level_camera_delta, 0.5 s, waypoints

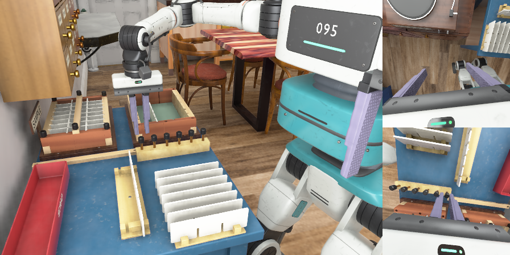R -144 416 778, 0 100 1, -96 0 -28, 18. L 246 234 270, 0 100 0, -49 0 87, 128. Base. Camera 1263, 0 47 88, 100 0 0

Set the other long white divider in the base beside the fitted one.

R505516327499500500500 L500500500 B500500500
